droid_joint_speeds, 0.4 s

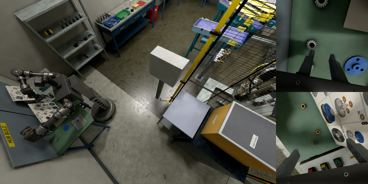R joints 127 24 -121 126 -59 19 95, 429 -179 1059, 0 0 -100, 100 6 0, 110. L joints 107 29 -124 91 -64 15 77, 570 271 953, 0 -1 -100, -96 -28 0, 35. Torso joints 757. Base. Camera -513 1044 2245, -18 -40 -90, -83 56 -9

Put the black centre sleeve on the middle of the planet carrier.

[0.00, -0.01, 0.00, -0.01, 0.00, 0.00, 0.00, 0.00, -0.15, -0.53, 0.04, -0.51, 0.01, 0.15, 0.09, 0.69, 0.000, 0.000, 0.000, 0.000]
